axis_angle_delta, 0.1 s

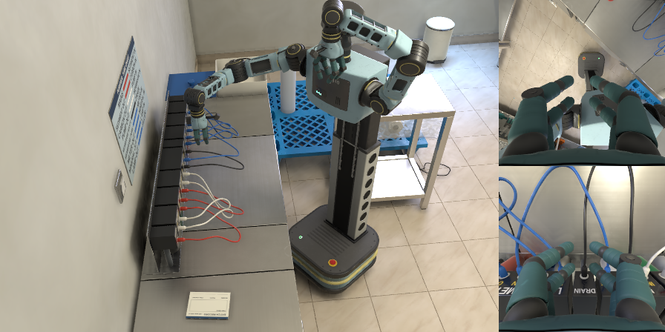R 554 -333 1079, -2 1 -100, 60 80 0, 21, tips 19 -19 131, 19 18 131, -19 19 131, -19 -18 131. L 318 156 1500, 0 0 -100, 0 -100 0, 22, tips 19 19 131, 19 -19 131, -19 -19 131, -19 19 132. Base. Camera 1377 1049 2325, -46 -59 -67, -76 65 -6

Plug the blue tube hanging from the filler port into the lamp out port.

right position: 3.2 -1.3 -1.3; rotation: -0.56 -0.75 -0.34 1.3; gripper: 2.2; thumb: 0.0 -0.1 0.0; index: 0.0 0.0 0.0; middle: 0.0 0.1 0.0; ring: 0.0 -0.1 0.0
left position: 0.0 0.0 0.0; rotation: -0.76 0.64 0.10 0.1; gripper: 2.2; thumb: 0.0 0.0 0.1; index: 0.0 -0.1 0.0
base: 0.0 0.0 0.0
